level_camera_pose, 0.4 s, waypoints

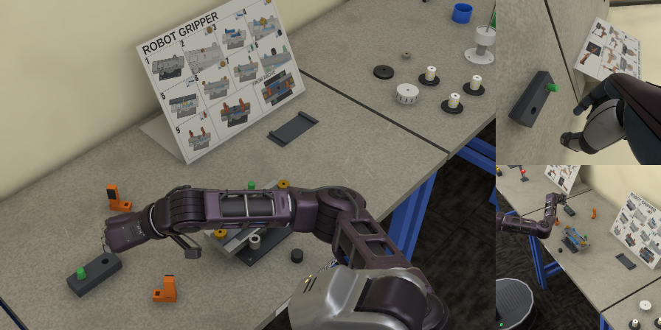R -242 927 752, -37 71 60, -85 -1 -52, 16, tips 12 20 105, 13 59 106, 6 37 62, -9 34 55, -18 33 50. Base. Camera 1046, 0 70 72, 100 0 0
R439732438463571560415499448016t500500500i500500500m500500500r500500500l500500500 B500500500

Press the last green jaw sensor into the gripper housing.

R423737427461571559416500445015
